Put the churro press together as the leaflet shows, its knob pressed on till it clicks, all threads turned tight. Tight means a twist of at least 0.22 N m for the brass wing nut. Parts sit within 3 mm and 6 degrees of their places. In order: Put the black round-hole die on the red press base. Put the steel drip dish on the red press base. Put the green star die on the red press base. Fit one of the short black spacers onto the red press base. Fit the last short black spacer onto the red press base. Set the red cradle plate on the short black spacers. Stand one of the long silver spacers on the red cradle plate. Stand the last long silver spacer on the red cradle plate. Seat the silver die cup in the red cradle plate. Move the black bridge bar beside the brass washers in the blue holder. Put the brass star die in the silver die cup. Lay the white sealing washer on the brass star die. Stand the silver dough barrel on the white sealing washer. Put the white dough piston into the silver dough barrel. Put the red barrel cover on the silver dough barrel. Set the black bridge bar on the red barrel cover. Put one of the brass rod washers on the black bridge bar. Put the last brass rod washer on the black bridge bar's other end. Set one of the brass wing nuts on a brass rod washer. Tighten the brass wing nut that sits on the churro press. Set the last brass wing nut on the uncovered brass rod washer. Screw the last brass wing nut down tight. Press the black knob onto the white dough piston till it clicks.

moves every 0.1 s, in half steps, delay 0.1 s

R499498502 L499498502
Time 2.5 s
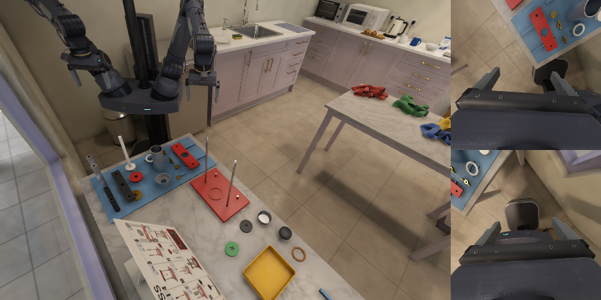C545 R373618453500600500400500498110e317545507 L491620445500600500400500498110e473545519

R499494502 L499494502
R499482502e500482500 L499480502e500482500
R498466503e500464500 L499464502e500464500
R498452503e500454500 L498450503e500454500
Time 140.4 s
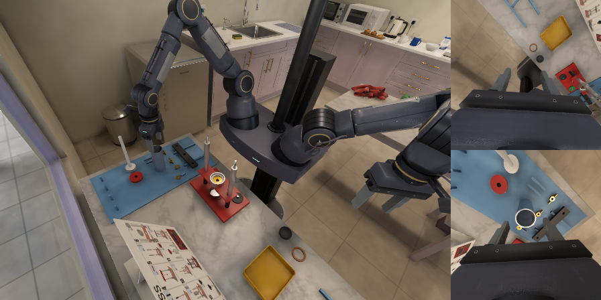C545 R445652403500600501514499599072e475538450 L602602307500600500401500513063e662554356

R502508501
R502518501
R501532503
R501544503
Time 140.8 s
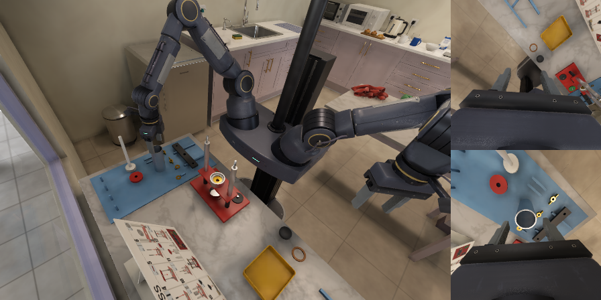C545 R445656403500600501514499599072e473540448 L602602307500600500401500513063e662554356

R501544503
R502538501497498501500
R501524503
R501514503500500500500
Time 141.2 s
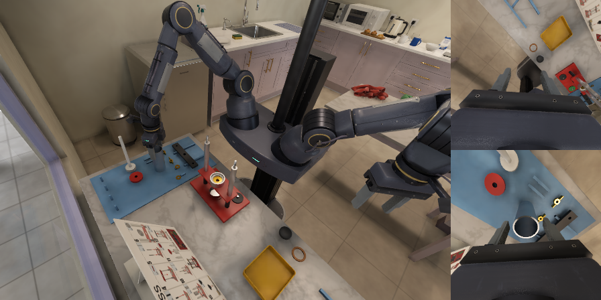C545 R445664403500600500513500599072e470544445 L602602307500600500401500513063e662554356

hold
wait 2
R501498503500500500475
hold
hold
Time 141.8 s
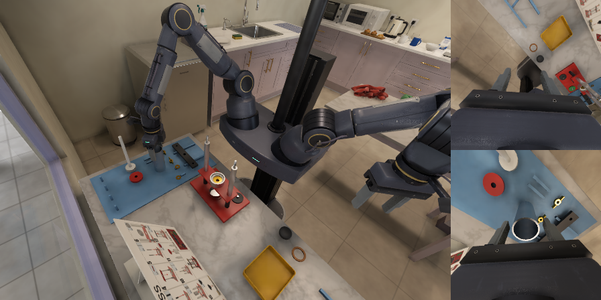C545 R445665403500600500513500599072e470544444 L602602307500600500401500513063e662554356

hold
hold
hold
R500492500
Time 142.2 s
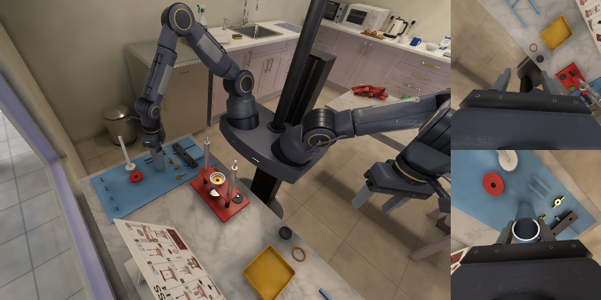C545 R445665403500600500513500599051e470544444 L602602307500600500401500513063e662554356

R500480500
R506468497
R515460490
R531454474
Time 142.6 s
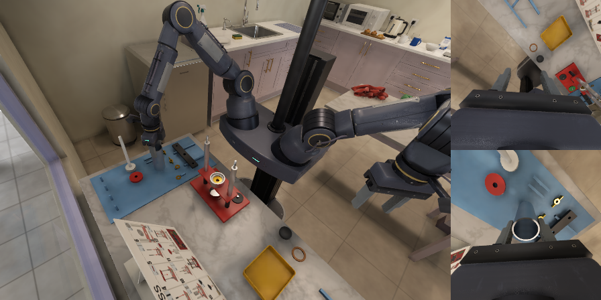C545 R446661402500600500513500599051e472541446 L602602307500600500401500513063e662554356

R551452455
R565452442
R572450437
R573448436e530482483
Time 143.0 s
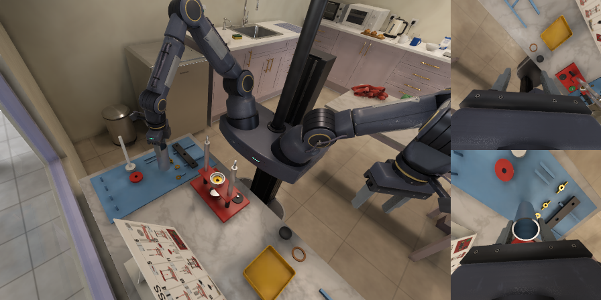C545 R456651392500600500513500599051e480536442 L602602307500600500401500513063e662554356

R572450437
R574450438
R575450441
R582452445
